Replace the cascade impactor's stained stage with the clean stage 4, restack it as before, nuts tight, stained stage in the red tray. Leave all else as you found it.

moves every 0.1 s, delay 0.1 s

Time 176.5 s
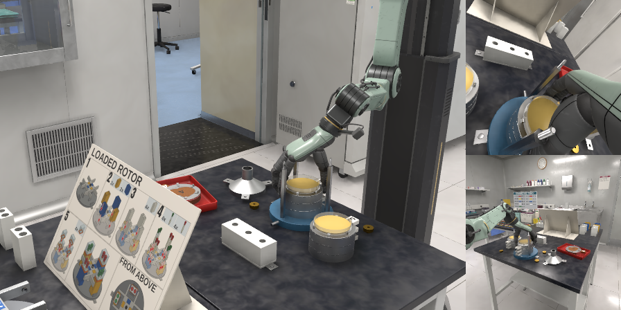C522 R545665596501600497401500488100t520499649i527617650m505618650r484613646e613615683

R500501500t501517501i500487502m500495500
Rt500505501i500496501m500499500
Rt500499500i500501500m500501500
Rr500501500
Ri500501500m500501500r500502500
Rt500500501m500501500
Rt500497500i500503500m500503500r500504500
Rt500492498i499506499m500505500r500509500
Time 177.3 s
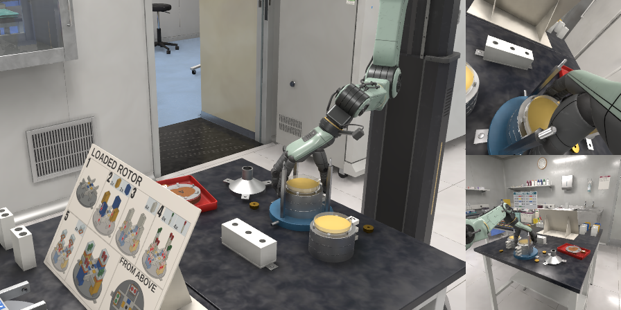C522 R545665596501600497401500488106t520495650i528620650m505620650r484615646e613616683

Rt500491497r500510500
Rt500494499r500507500
Rm500501500
hold
R500497500
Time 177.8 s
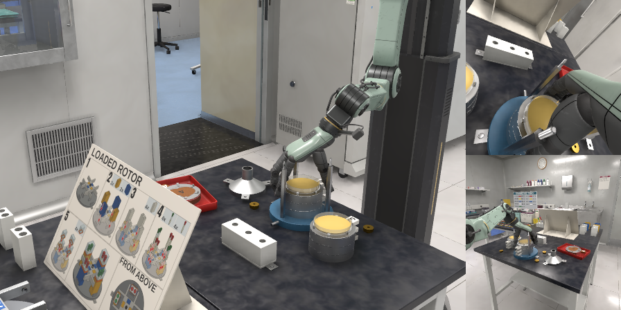C522 R545665596501600497401501488115t520486647i527626649m505625650r484626646e613616683

R500487500
R500475500r500501499
R500464500
R500457500501500500500
R500454500
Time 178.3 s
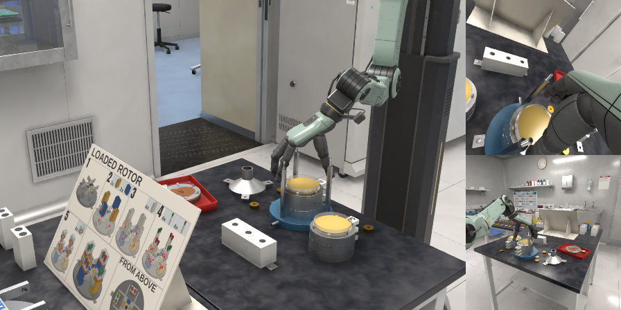C522 R545652596501600496401500488115t520487647i527626649m505625650r484626645e612615681

R501455498
R503458488
R507465476500500500500
R512481460
R516498448500499499500
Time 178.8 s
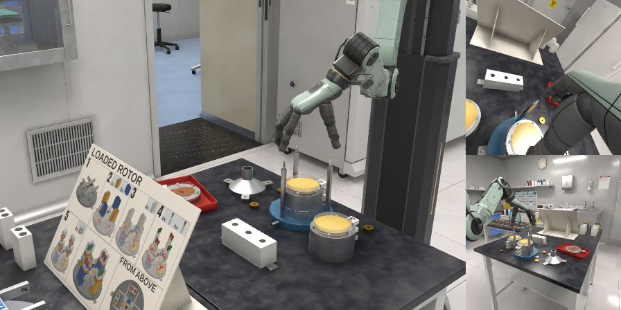C522 R547630589500600496401500489115t520487647i527626649m505625650r484627645e608613671

R517508444499499499500
R517515445
R516525450
R514534457498499500500
R510541469
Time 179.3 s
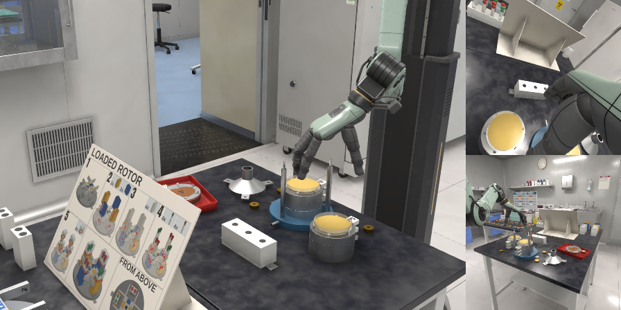C522 R556639560501600496401500488115t520487647i527626649m505625650r484627645e607606651

R506544482
R503536492498500500500
R501525499
R499513501
hold
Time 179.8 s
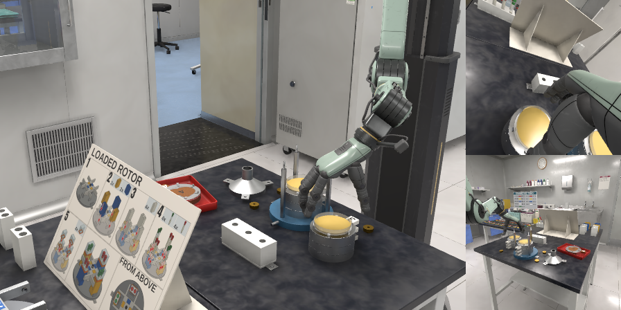C522 R559657552501600495401500487115t520487647i527626649m505625650r484627645e608604647

hold
hold
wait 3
R500501500
hold
hold
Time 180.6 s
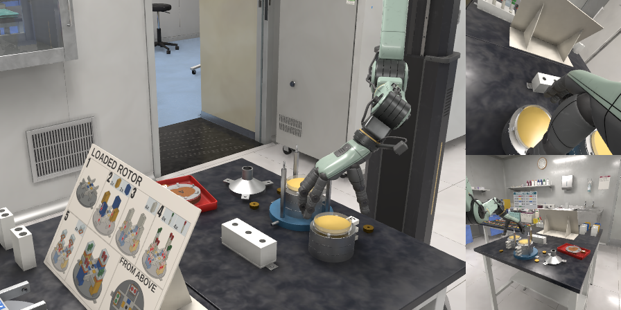C522 R559658552501600494401500487115t520487647i527626649m505625650r484627645e608604648

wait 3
R500510501
R500520501
R500522500
R500519500
R500515500
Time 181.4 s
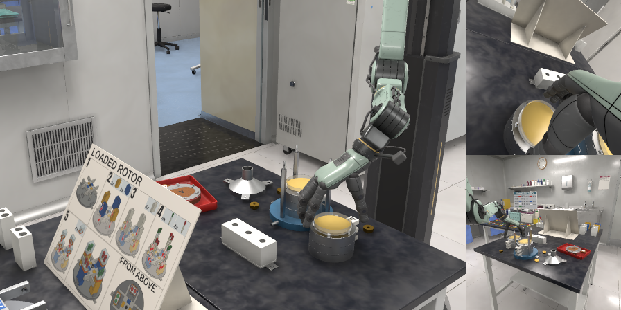C522 R559665552501600494401500487115t520487647i527626649m505625650r484627645e608604648

R500511500
R500505500
hold
hold
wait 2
Rt500507501i500495501m500499499r500497500
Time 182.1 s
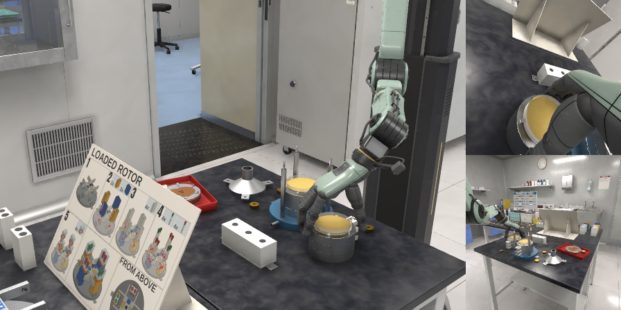C522 R559670552501600494401500487115t520487647i527626649m505625650r484627645e608604647

R500501500t500510501i500491501m500495499r500494500
Rt500509501i500489501m500492500r500491500
Rt500506500i501500500m500490500r500490500
Rt500501500m500494500r500494500
Rt500506501i500495501m500499500r500495500
Rt500517502i499488502m500496501
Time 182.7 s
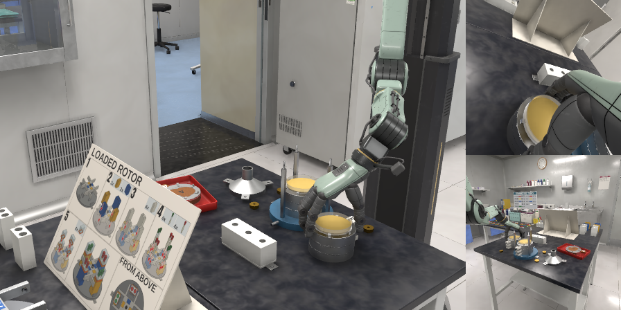C522 R559670552501600494401500487104t520496648i528620650m505618649r484614645e608604647

Rt500527502i499484502m501493501
Rt501529501i499483502m501491501
hold
Rm500490500
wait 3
R500495500
R500489500
R501480500
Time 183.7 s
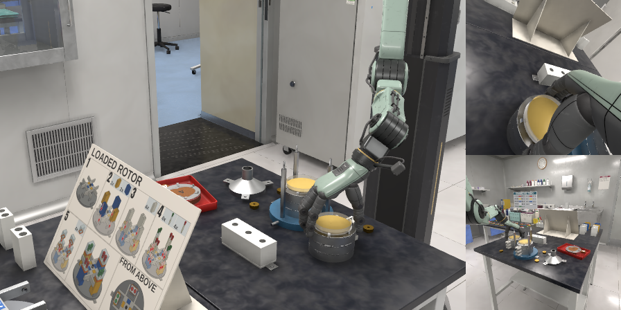C522 R559669552501600494401500487100t520499649i527617650m505618650r484612645e608604647

R501471501
R499461502
R498455504
R497451509
R495452516
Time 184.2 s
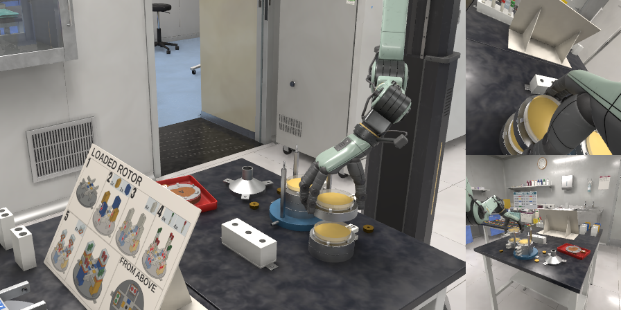C522 R559652553501600494401500487100t520499649i527617650m504618650r484612645e608604648

R491457526t499527500
R489465535501501500500
R486476543
R485486548
R484494550
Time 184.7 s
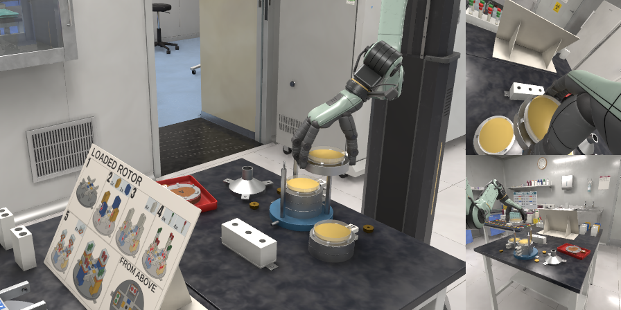C522 R554631569501600493401500488099t519499649i527617650m504618650r484612645e607608656

R484499550
R486505547
R488512540501501500500
R493523523
R498531507
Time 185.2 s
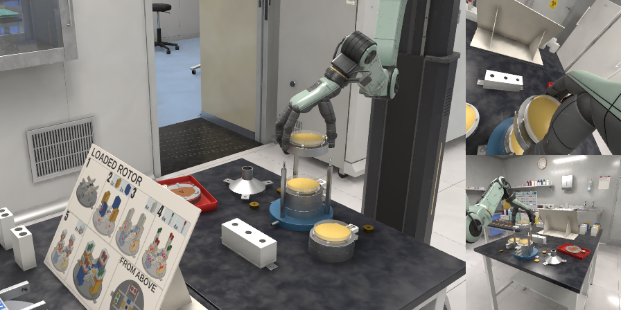C522 R546632595501600494401500488099t519499649i527617650m504618650r484612645e609614675

R500535500
R500534499500500500500
R500529500
R500523501
R500513501
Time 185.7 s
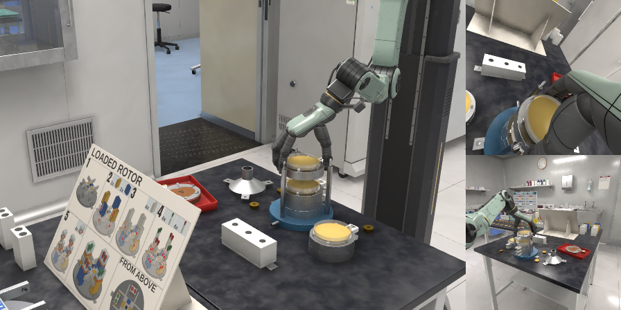C522 R545650596501600494401501489099t519499649i527617650m504618650r484612645e612615681

hold
Rt501527500m501490500
hold
hold
R501502499501500500500
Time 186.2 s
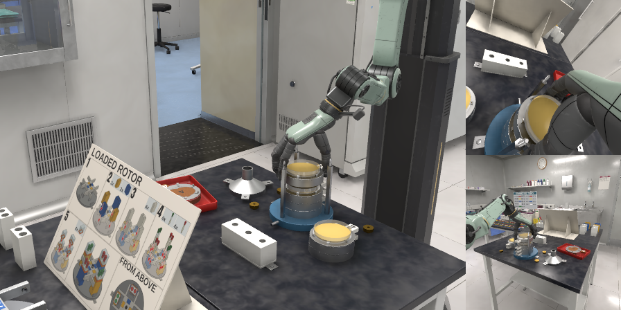C522 R545653596501600494401500489099t519499649i527617650m505618650r484612645e612615682

R501504498502500500500
R500504498502500500500
R500505499
R501505500
R501505501
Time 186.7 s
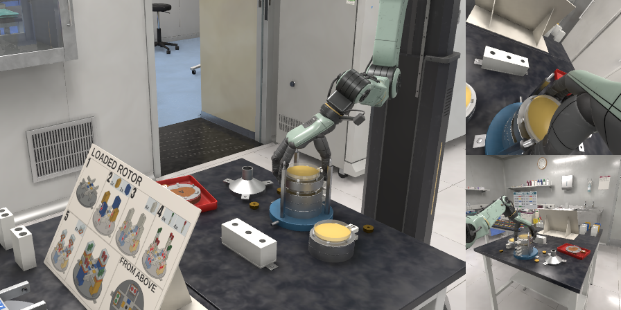C522 R545656596501600496401501489099t519499649i527617650m505618650r484612645e612615681

R500505501
R500505500
R500505500
R500504500
hold
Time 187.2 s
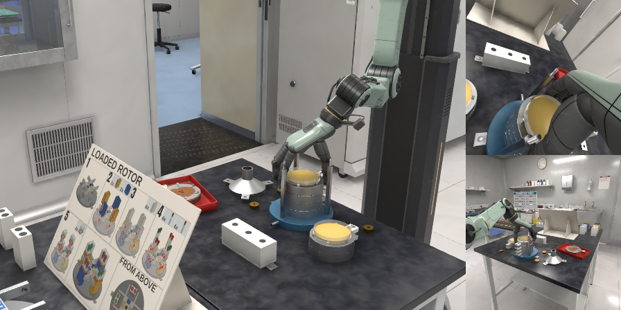C522 R545659596501600496401501489099t519499649i527617650m505618650r484612645e612615682

R500500500
hold
Rt502527501r499500501
Rt501517501i500489501m501494500
Rt500504500i500497500m500498500r500499500
Rt499500500i500501500m500501500r501500499
R500500500t499500500r501501499
Rt500500501i500501500m500501500r500502500
Rm500501500r500502500
